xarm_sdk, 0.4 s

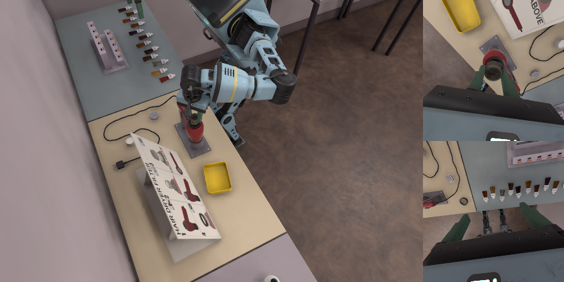R 422 -92 385, 0 0 -100, 0 -100 0, 110. L 440 422 223, 0 -1 -100, 59 -80 0, 36. Base. Camera 748 1063 1165, -27 -46 -84, -85 52 -1
right.set_servo_cartesian([422.4, -91.9, 384.8, -179.9, 0.0, 0.0])
right.set_gripper_position(850)
left.set_servo_cartesian([439.7, 421.7, 222.8, 179.8, 0.2, 36.4])
left.set_gripper_position(275)
base.move(0.0, 0.0, 0.0)

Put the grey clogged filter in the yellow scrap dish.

right.set_servo_cartesian([422.4, -91.6, 384.8, -179.9, 0.0, -0.1])
left.set_servo_cartesian([442.9, 504.8, 232.6, 180.0, 0.4, 33.5])
left.set_gripper_position(238)
base.move(0.1, 0.1, 0.0)
